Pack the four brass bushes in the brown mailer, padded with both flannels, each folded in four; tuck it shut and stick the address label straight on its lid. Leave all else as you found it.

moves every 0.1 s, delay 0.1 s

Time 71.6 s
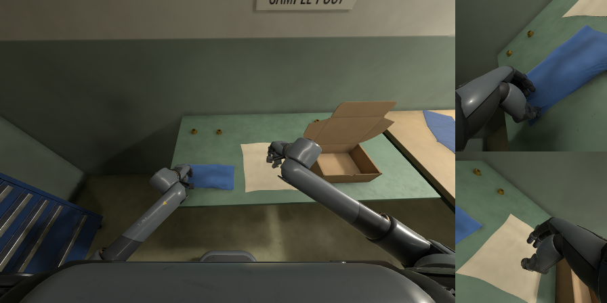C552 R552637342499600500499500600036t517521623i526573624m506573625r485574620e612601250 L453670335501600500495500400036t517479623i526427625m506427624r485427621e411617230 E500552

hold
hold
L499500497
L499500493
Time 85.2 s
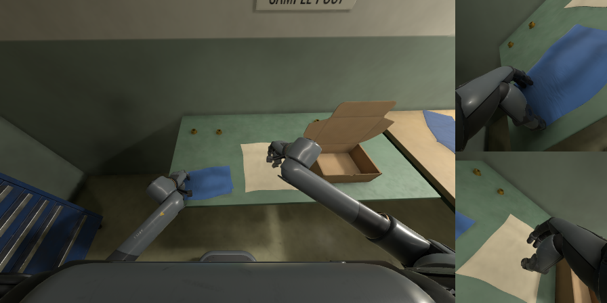C552 R552637342499600500499500600036t517521623i526573624m506573625r485574620e612601250 L450671325500600496502496400088t517505623i528404624m506398624r483404622e412616222 E500552

L500500495t500506499i500497500m500496500r499493500
L500500496t501505499i501495499m500500501
L500501498m500501501r500495500
hold
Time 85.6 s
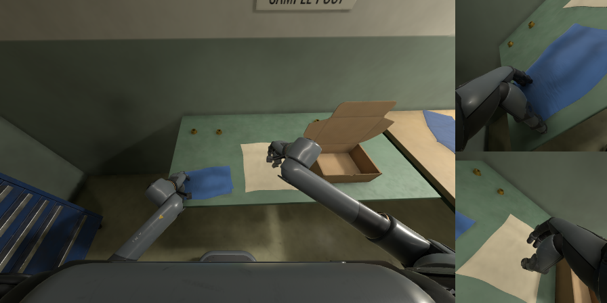C552 R552637342499600500499500600036t517521623i526573624m506573625r485574620e612601250 L450671323500600496502496400096t517511623i529397624m506391624r482396621e412616220 E500552

hold
Lm500502501r500499500
hold
hold
Lm500503500
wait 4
Lm500502501
hold
hold
Lm500501501
hold
hold
L500491500501503500500
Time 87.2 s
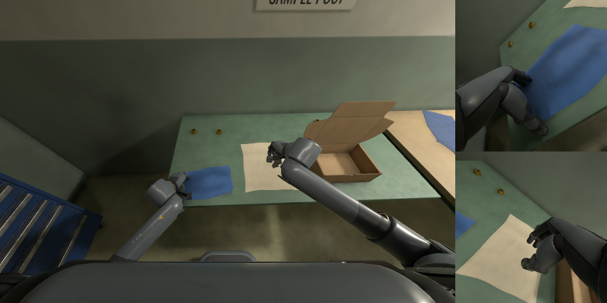C552 R552637342499600500499500600036t517521623i526573624m506573625r485574620e612601250 L450671323500600497502497400096t517513622i529394623m506393625r482393621e412616220 E500552

L501482500502506500500m500501500
L504480502502507500500m500500499
L508484503501508500500t500491501i499507501m500502499r500503500
L509489504500509500500t500485502i499513502m500507500r501508500
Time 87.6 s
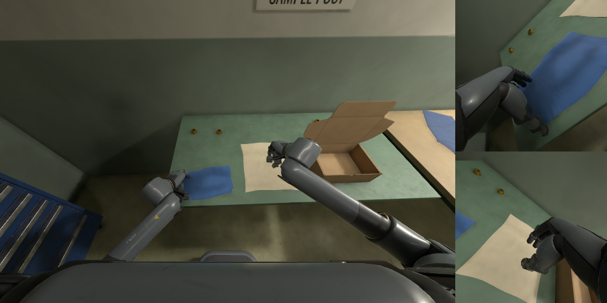C552 R552637342499600500499500600036t517521623i526573624m506573625r485574620e612601250 L451665324500600499495499400096t517513622i529394623m506394625r482393621e409614220 E500552

L509493505500509500500t499483501i499515501m500512500r501512500
L510494506500510499500t499486500i499512500m500512500r501512500
L512493506500511499500t500488500i499510500m500512500r501512500
L514492507500512500500t500488500i499511500m500512500r501512500
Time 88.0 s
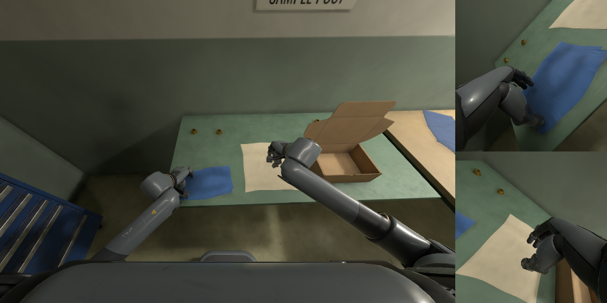C552 R552637342499600500499500600036t517521623i526573624m506573625r485574620e612601250 L455661326500600499480499402071t517495623i527410625m506405625r483405621e405612225 E500552

L515493507500512500500t500494500i499512500m500512500r501512500
L516493507500513500500t500496500i499505500m500512500r501512500
L516492508500513500500t500497500i500505500m500505500r500505500
L517492508500514500500m500505500r500505500
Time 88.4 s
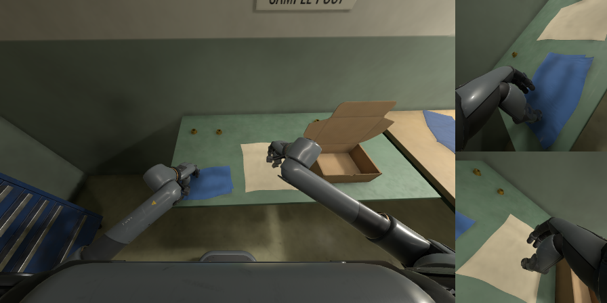C552 R552637342499600500499500600036t517521623i526573624m506573625r485574620e612601250 L461658329500600500462500407048t517486623i526422625m506420625r484420621e402611233 E500552

L517492508500515500500t500497500
L518494508500515499500t500499500i500502500m500502500
L519496507500515499500t500493499i500505499m500503499
L518498506500515500500t500499500i500501500m500501500
